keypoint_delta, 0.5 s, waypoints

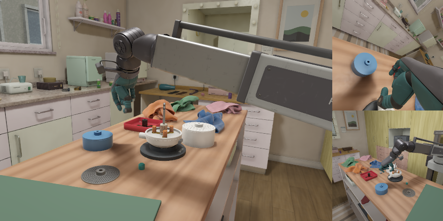R -129 167 701, 17 99 1, -50 8 86, 19, tips 17 21 105, 17 74 105, 7 37 86, -9 31 79, -18 32 70. Base. Camera 284, 1 22 98, 100 -3 0

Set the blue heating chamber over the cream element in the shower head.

R458531526434499470423495451t500500500i500500500m500500500r500500499l500500501 B500500500
